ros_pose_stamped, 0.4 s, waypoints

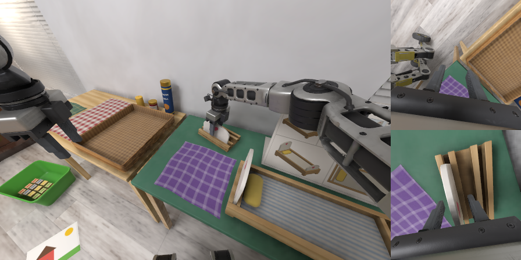R 593 -132 68, 1 0 -100, 68 -74 0, 50. L 360 294 241, 0 0 -100, 100 8 0, 45. Base. Camera 124 -5 482, 75 -4 -66, -6 -100 0
right_pose: {position: {x: 0.5931, y: -0.1320, z: 0.0677}, orientation: {x: 0.932, y: 0.364, z: 0.004, w: 0.000}}
right_gripper: {position: 0.0498}
left_pose: {position: {x: 0.3604, y: 0.2937, z: 0.2415}, orientation: {x: 0.678, y: 0.735, z: -0.001, w: 0.002}}
left_gripper: {position: 0.0446}
base: {forward: 0.0000, left: 0.0000, turn_left: 0.000}

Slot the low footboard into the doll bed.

right_pose: {position: {x: 0.5930, y: -0.1319, z: 0.0634}, orientation: {x: 0.932, y: 0.364, z: 0.004, w: 0.000}}
right_gripper: {position: 0.0098}
